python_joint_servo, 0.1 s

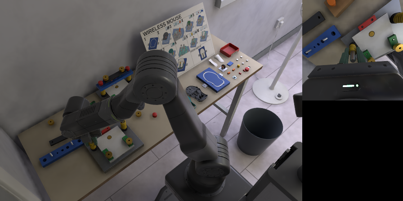R joints -47 33 90 0 57 77, 430 299 70, 0 0 -100, -50 -87 0, 23. Torso joints 365. Base. Camera -125 396 945, 51 -38 -77, -62 -79 -2
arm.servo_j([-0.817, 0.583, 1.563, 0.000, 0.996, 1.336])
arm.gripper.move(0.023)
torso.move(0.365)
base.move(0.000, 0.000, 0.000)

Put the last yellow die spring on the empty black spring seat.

arm.gripper.move(0.038)
